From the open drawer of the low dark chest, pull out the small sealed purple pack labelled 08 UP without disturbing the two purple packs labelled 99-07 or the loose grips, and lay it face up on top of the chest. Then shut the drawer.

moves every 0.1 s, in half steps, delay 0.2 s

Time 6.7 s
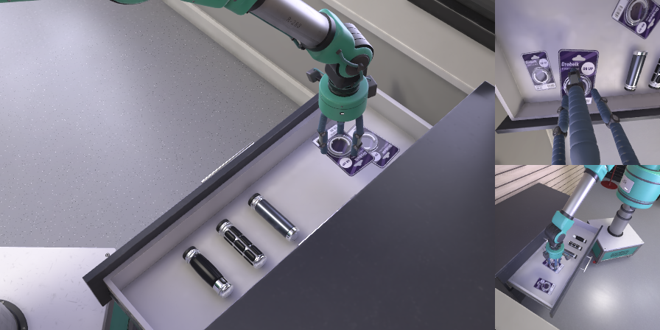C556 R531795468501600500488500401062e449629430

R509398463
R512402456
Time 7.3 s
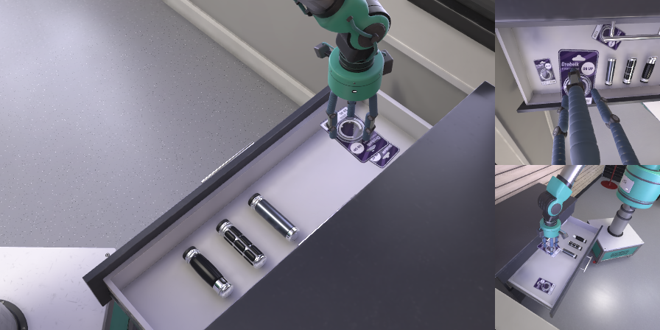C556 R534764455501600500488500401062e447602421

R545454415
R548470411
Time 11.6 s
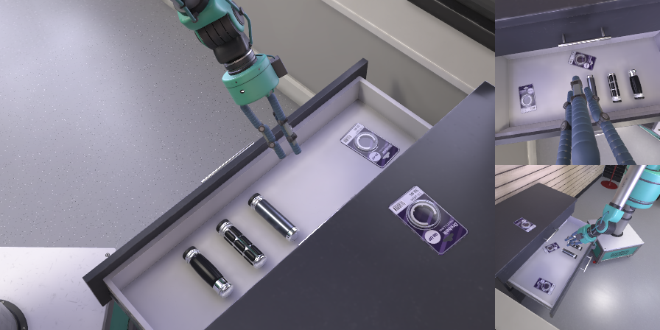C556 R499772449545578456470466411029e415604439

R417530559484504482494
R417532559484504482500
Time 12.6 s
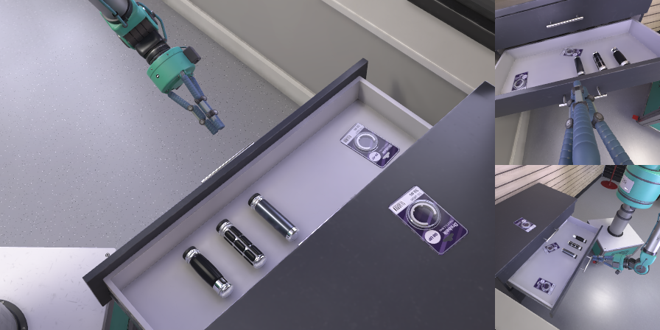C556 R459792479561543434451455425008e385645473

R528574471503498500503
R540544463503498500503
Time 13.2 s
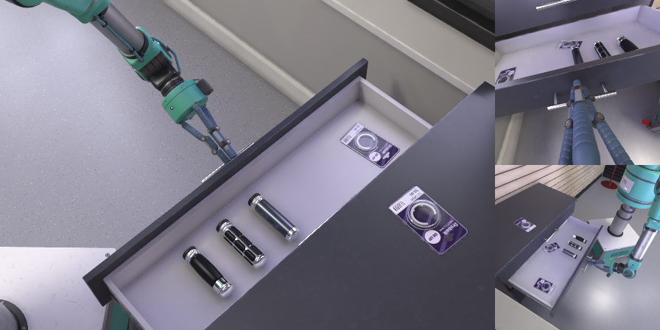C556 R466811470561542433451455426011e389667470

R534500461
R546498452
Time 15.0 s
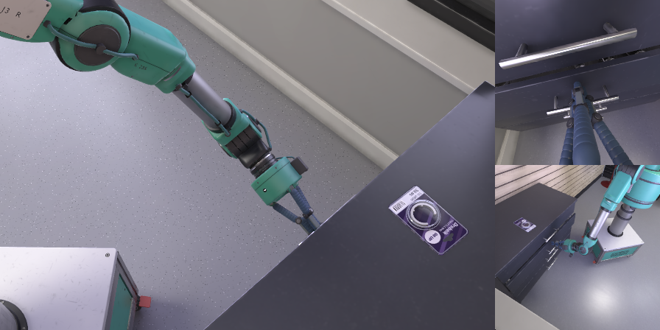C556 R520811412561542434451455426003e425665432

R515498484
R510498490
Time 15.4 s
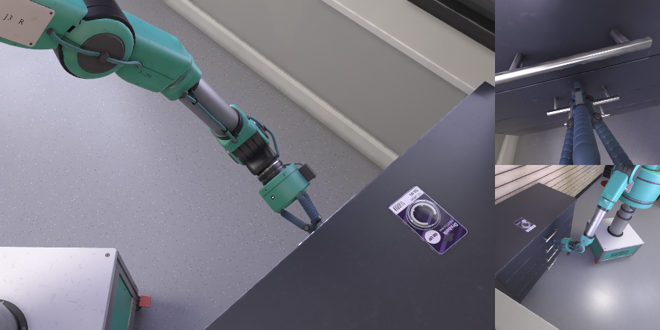C556 R524811409562542434451455426003e427666429

R488494511500500500507
R474488526500500500527
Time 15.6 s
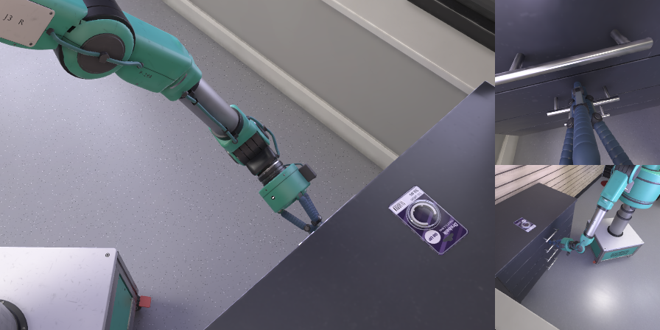C556 R524811409562542434451455425003e427666429

R459480544
R449474554500500500540
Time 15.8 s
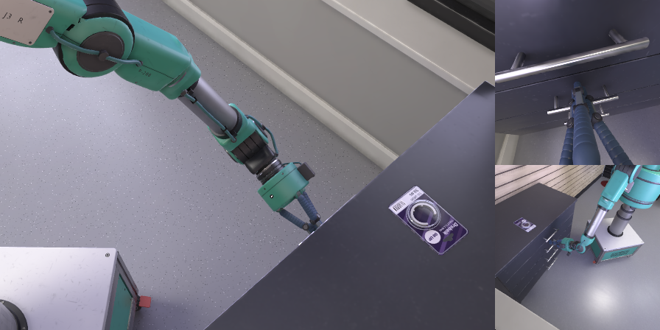C556 R523810410562542434451455425003e427666429

R444464560500502500540
R441462561500502500540
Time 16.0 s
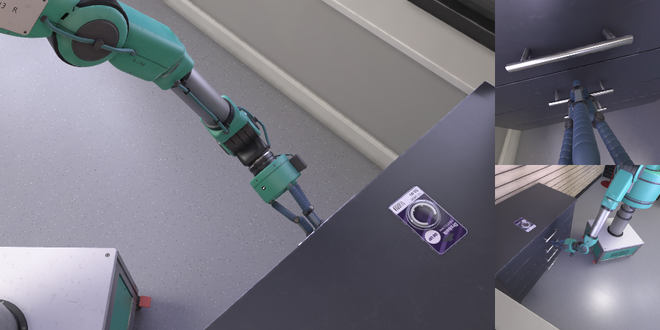C556 R518808415562542434451455425021e425663432

R448462559500502500539
R452466551499500502538
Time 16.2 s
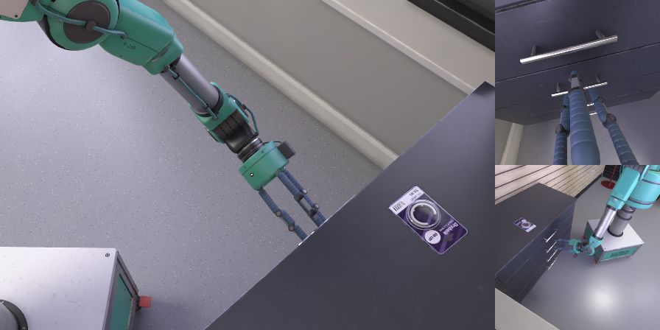C556 R512804422562542434451455425054e421659437

R466472539
R477484523
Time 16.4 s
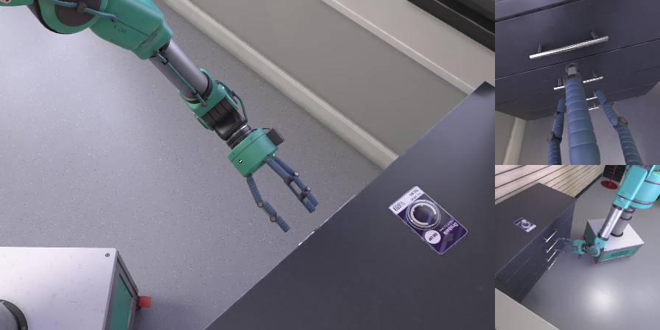C556 R506800428562542434451455425098e418654441

R488492511500502500500
hold
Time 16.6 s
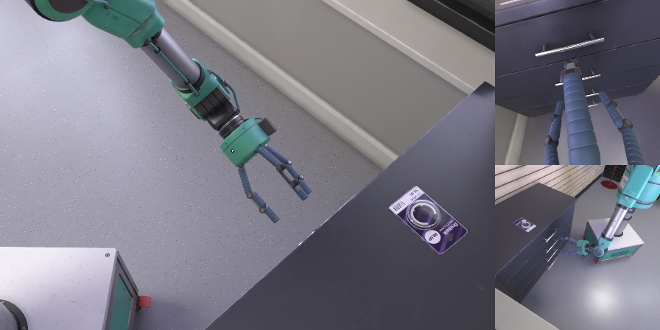C556 R503798431562542434452455425100e415651445

hold
hold
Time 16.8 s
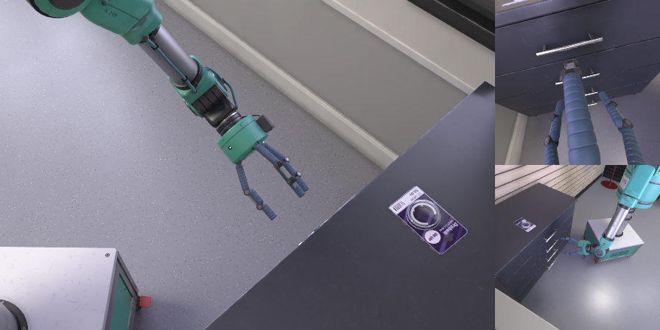C556 R502797432562542434451455425100e415650446

hold
hold
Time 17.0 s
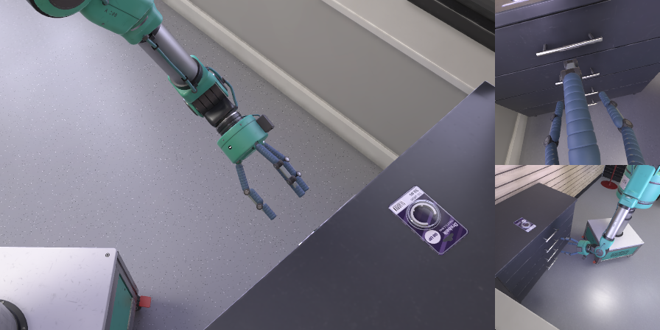C556 R502797432562542434451455425100e415650446

hold
hold
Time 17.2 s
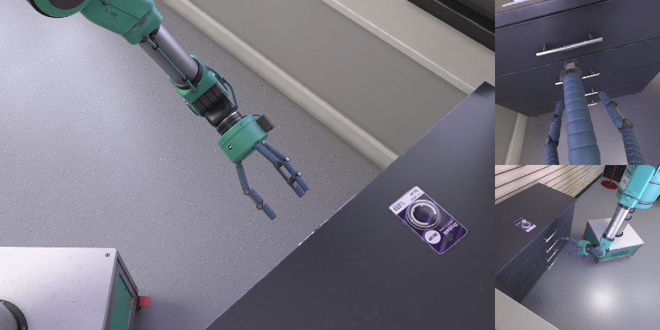C556 R502797432562542434451455426100e415650446

hold
hold
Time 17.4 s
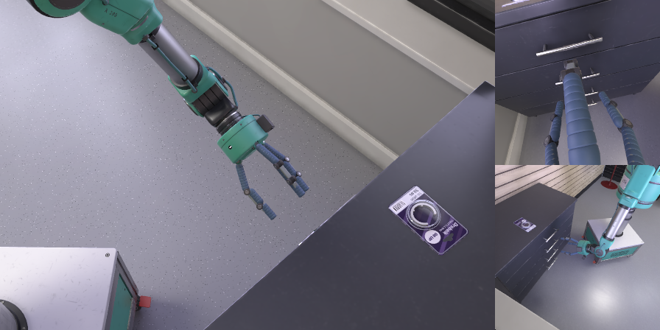C556 R502797432562542434451455426100e415650446

hold
hold
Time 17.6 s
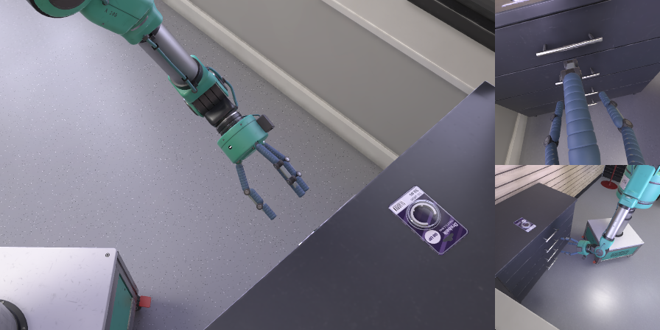C556 R502797432562542434451455426100e415650446

done
